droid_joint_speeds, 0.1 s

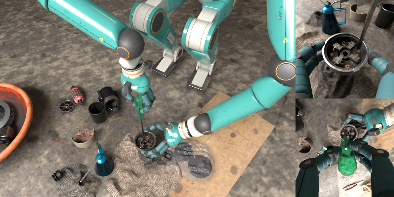R joints 125 31 -102 95 75 -63 4, 487 50 274, 0 3 -100, -6 100 3, 13, tips 0 -15 145, 12 13 146, -12 18 146. L joints 68 44 -80 67 -123 -23 -102, 504 77 81, 48 -73 -49, -84 -54 -1, 72, tips 0 46 145, 12 -43 146, -12 -43 146. Torso joints 19. Camera 828 325 846, -51 -36 -78, -54 84 -4

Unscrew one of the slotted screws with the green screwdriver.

[-0.20, 0.09, 0.23, 0.02, -0.15, -0.16, 1.93, 1.00, 0.000, -0.001, 0.010, 0.000, -0.014, -0.020, 0.000, 0.000, 0.000, -0.32, -0.08, 0.48, 0.12, 0.26, 0.17, -0.47, 0.54, 0.000, 0.000, 0.000, 0.000, 0.000, 0.000, 0.000, 0.000, 0.000, -0.001]
